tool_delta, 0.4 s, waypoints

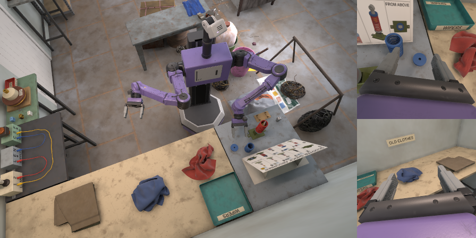R -385 1169 551, -7 10 -99, -100 -4 7, 94. L 323 1359 466, 5 56 -83, -100 0 -6, 75. Base. Camera 1488, -7 91 41, 100 8 0

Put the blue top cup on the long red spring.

R500500500 L462523569487502508500 B500500500
